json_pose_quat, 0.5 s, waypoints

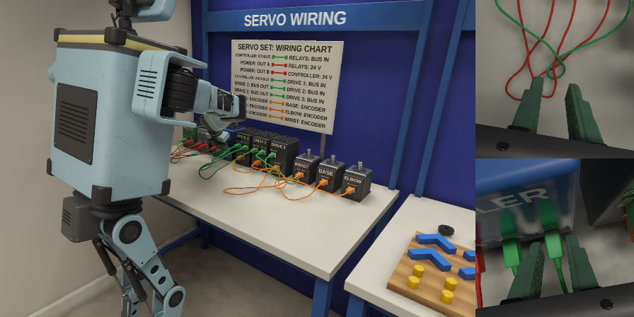R 576 75 61, 51 0 -86, 0 -100 1, 25. L 402 276 220, 30 -4 -95, -15 -99 0, 25. Base. Camera -538 -928 566, 72 60 -34, 64 -77 2
{"right": {"position": [0.576, 0.075, 0.061], "rotation": [0.003, 0.965, 0.002, 0.264], "gripper": 0.025}, "left": {"position": [0.402, 0.276, 0.220], "rotation": [0.009, 0.985, -0.074, 0.154], "gripper": 0.025}, "base": [0.000, 0.000, 0.000]}

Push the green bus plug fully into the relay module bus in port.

{"right": {"position": [0.560, 0.075, 0.092]}, "left": {"position": [0.434, 0.279, 0.198], "rotation": [0.009, 0.983, -0.061, 0.172], "gripper": 0.031}}
